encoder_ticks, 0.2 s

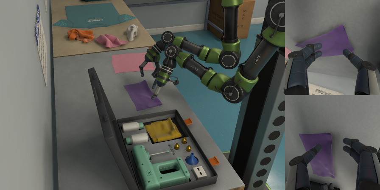R joints 36 -16 120 36 -66 131, 415 -369 59, 20 0 -98, -97 -16 -20, 54, tips 0 -36 145, 12 35 146, -12 35 147. L joints -55 12 93 -36 -102 -59, 431 -165 70, 26 -32 -91, 42 89 -20, 53, tips 0 36 145, 12 -35 146, -12 -35 146. Torso joints 648. Base. Camera 757 1035 884, -18 -81 -56, -98 21 0
2454,1862,3416,2455,1295,3541,54,0,-36,145,12,35,146,-12,35,147,1421,2189,3108,1642,883,1376,53,0,36,145,12,-35,146,-12,-35,146,648,0,0,2048

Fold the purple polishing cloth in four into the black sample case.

2459,1862,3416,2478,1272,3491,54,0,-36,145,12,35,146,-12,35,147,1433,2192,3104,1692,853,1507,53,0,36,145,12,-35,146,-12,-35,146,648,0,0,2048
